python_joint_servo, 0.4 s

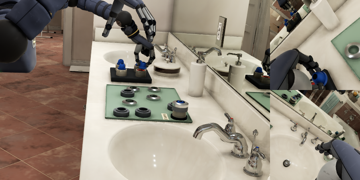R joints 87 88 -41 119 -92 102 -141, 391 -419 335, 0 0 -100, 98 -20 0, 96, tips 15 -12 123, 21 106 124, 4 106 125, -13 107 122, -28 104 102. L joints 104 53 -112 103 63 -54 53, 601 258 98, 1 8 -100, -99 12 0, 22, tips 15 -26 124, 24 -63 126, 6 -63 124, -10 -43 56, -22 -42 51. Torso joints 710. Base. Camera 202 -1426 497, 21 93 -29, 98 -19 8
right.servo_j([1.513, 1.536, -0.714, 2.082, -1.611, 1.788, -2.460])
right.gripper.move(0.096)
right.move_thumb(0.015, -0.012, 0.123)
right.move_index(0.021, 0.106, 0.124)
right.move_middle(0.004, 0.106, 0.125)
right.move_ring(-0.013, 0.107, 0.122)
right.move_little(-0.028, 0.104, 0.102)
left.servo_j([1.812, 0.933, -1.960, 1.796, 1.101, -0.950, 0.917])
left.gripper.move(0.022)
left.move_thumb(0.015, -0.026, 0.124)
left.move_index(0.024, -0.063, 0.126)
left.move_middle(0.006, -0.063, 0.124)
left.move_ring(-0.010, -0.043, 0.056)
left.move_little(-0.022, -0.042, 0.051)
torso.move(0.710)
base.move(0.000, 0.000, 0.000)

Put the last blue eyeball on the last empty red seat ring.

right.servo_j([1.514, 1.535, -0.713, 2.081, -1.612, 1.789, -2.460])
left.servo_j([1.810, 0.992, -1.969, 1.773, 1.057, -1.011, 1.018])
left.gripper.move(0.007)
left.move_thumb(0.017, -0.038, 0.121)
left.move_index(0.023, -0.055, 0.124)
left.move_middle(0.006, -0.060, 0.123)
left.move_ring(-0.010, -0.043, 0.055)
